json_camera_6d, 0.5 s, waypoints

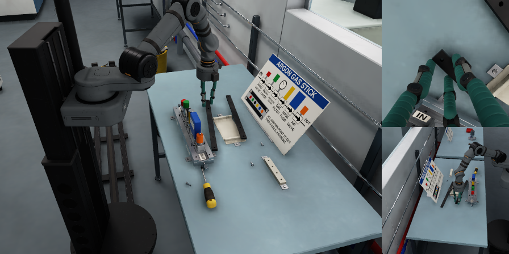R 75 -124 1547, 0 80 60, 100 -3 3, 34. Base. Camera 846, 0 -81 -59
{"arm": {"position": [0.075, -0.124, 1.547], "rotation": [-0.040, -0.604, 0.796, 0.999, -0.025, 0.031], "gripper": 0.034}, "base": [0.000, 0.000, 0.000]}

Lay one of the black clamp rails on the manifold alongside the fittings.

{"arm": {"position": [0.055, -0.232, 1.453], "rotation": [-0.057, -0.596, 0.801, 0.998, -0.036, 0.044], "gripper": 0.000}, "base": [0.000, 0.000, 0.000]}
